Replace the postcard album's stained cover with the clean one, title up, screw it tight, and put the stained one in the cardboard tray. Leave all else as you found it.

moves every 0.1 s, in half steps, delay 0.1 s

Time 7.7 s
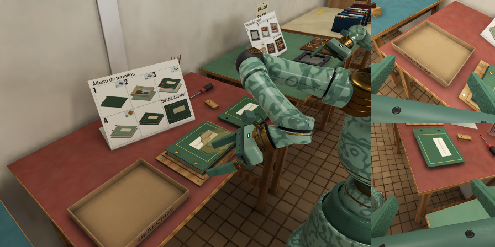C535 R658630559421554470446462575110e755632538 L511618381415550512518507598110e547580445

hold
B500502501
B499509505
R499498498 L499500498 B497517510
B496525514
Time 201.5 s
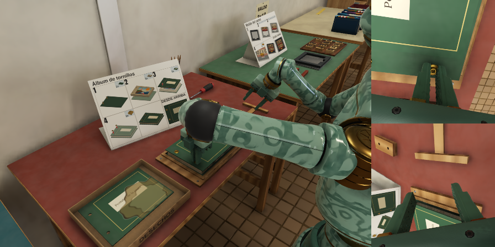C535 R564650503455585527573553456054e644651490 L503669434500600500569500428010e508581370

hold
hold
hold
L500502500500548500500
L502502499500594500500
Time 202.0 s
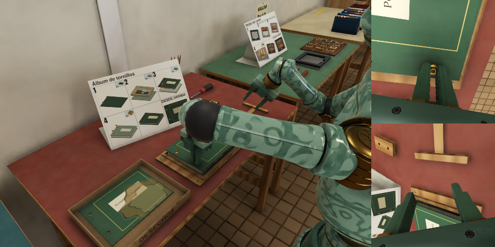C535 R564650503455585527572553456054e644651490 L503669434500600500567500425010e508581370

L502502499502612499500
L500502500502614499500
L500502500500614500500
L500502500500614500500e498518492
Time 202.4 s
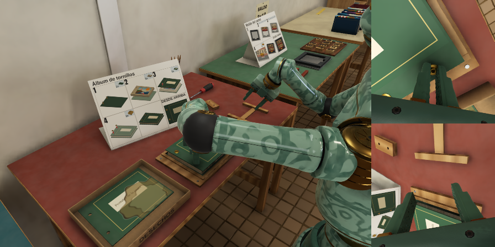C535 R564650503455585527573553456054e644651490 L503669434500600500491500400010e506586367

L500502500502614499500
L500502500502614499500
L500502500500614500500
L500502500500614500500
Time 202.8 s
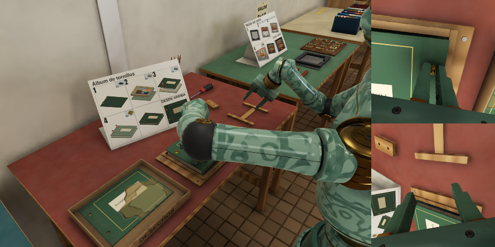C535 R564650503455585527572553456054e644651490 L503670434500600500420500440010e506590365

L500500500500614500500
L500500500500614500500
L500500500502614499500
L500500500502612499500e499516496
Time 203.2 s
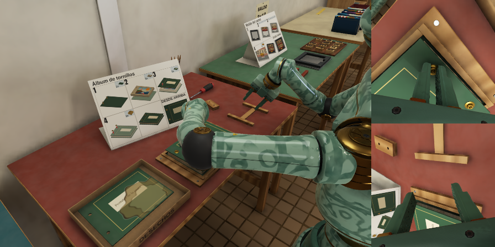C535 R564650503455585527573553456054e644651490 L503670434500600500402500520010e505595364

L500500500500612500500
L500500500500612500500
L500500500502612499500
L500500500502614499500
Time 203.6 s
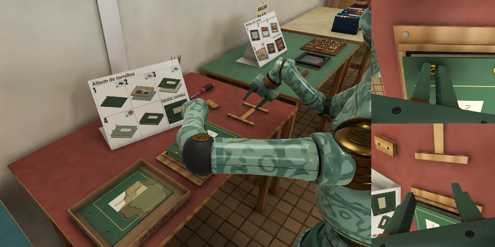C535 R564650503455585527572553456054e643651490 L503670434500600500449500586010e505599363

L500500500502614499500
L500500500503612501500
L500500500503612501500e501512497
L500500500500612500500
